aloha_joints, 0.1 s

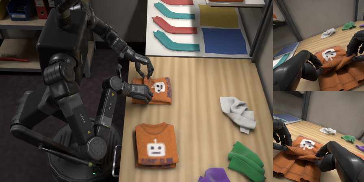R joints 34 40 -63 140 0 -82 85, 377 -64 842, 24 35 -91, 97 -7 23, 4, tips 15 40 123, 21 57 126, 4 60 126, -13 61 123, -30 62 111. L joints 24 36 -52 140 0 -81 75, 381 69 844, 24 -35 -91, -97 -8 -23, 4, tips 16 -39 123, 22 -57 126, 5 -59 125, -13 -60 123, -29 -62 111. Torso joints 248. Base. Camera 388 -1111 2009, -3 68 -74, 100 5 0
[0.426, 0.637, -0.900, 2.448, -0.003, -1.418, 1.312, 0.04, 0.016, -0.039, 0.123, 0.022, -0.057, 0.126, 0.005, -0.059, 0.125, -0.013, -0.060, 0.123, -0.029, -0.062, 0.111, 0.596, 0.704, -1.100, 2.447, -0.003, -1.431, 1.481, 0.04, 0.015, 0.040, 0.123, 0.021, 0.057, 0.126, 0.004, 0.060, 0.126, -0.013, 0.061, 0.123, -0.030, 0.062, 0.111, 0.248, 0.000, 0.000, 0.000]

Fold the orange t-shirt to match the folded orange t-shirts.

[0.455, 0.637, -0.895, 2.444, 0.059, -1.440, 1.283, 0.47, 0.015, -0.014, 0.124, 0.021, -0.077, 0.126, 0.004, -0.076, 0.125, -0.013, -0.077, 0.123, -0.028, -0.078, 0.110, 0.628, 0.704, -1.090, 2.440, 0.073, -1.443, 1.447, 0.48, 0.015, 0.014, 0.124, 0.021, 0.077, 0.125, 0.004, 0.077, 0.125, -0.012, 0.077, 0.121, -0.029, 0.076, 0.109, 0.248, 0.000, 0.000, 0.000]
